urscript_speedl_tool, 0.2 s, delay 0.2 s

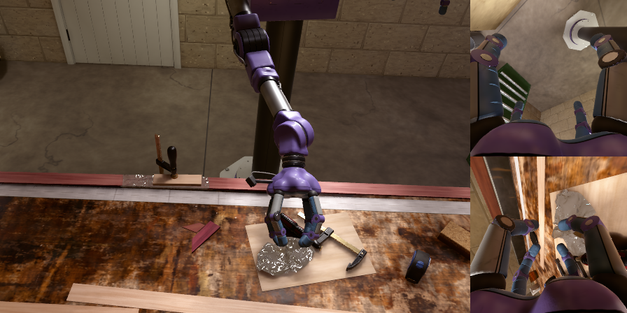R 181 867 611, -1 56 -83, 71 59 39, 61, tips 0 -40 179, 40 0 179, 0 40 179, -40 -1 179. L 647 544 1361, 0 100 0, -99 0 -16, 195, tips 0 110 179, 110 0 179, 0 -110 179, -110 0 179. Camera 942, 3 69 72, 100 -4 0

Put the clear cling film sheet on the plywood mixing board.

speedl(in_tool([-0.002, -0.008, -0.008, 0.00, 0.00, 0.00]), a=5) # right
rq_move(168) # right
set_thumb([0.000, -0.025, 0.004]) # right
set_index([0.021, 0.002, 0.000]) # right
set_middle([0.000, 0.026, 0.000]) # right
set_ring([-0.024, 0.004, 0.000]) # right
speedl(in_tool([0.000, 0.000, 0.000, 0.00, 0.00, 0.00]), a=5) # left
rq_move(0) # left
set_thumb([0.000, 0.000, 0.000]) # left
set_index([0.000, 0.000, 0.000]) # left
set_middle([0.000, 0.000, 0.000]) # left
set_ring([0.000, 0.000, 0.000]) # left
